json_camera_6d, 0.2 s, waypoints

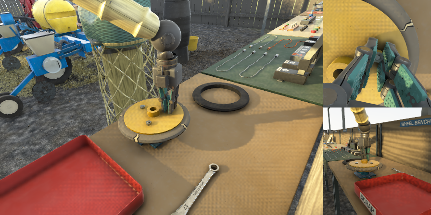R 26 -8 649, 7 83 55, 90 19 -39, 12. Base. Camera 462, -7 -83 -55
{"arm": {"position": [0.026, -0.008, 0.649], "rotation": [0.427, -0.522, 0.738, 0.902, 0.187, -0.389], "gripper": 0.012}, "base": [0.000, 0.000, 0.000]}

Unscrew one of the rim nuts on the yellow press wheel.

{"arm": {"position": [0.026, -0.008, 0.648], "rotation": [-0.012, -0.558, 0.830, 0.998, -0.063, -0.028], "gripper": 0.000}, "base": [0.000, 0.000, 0.000]}
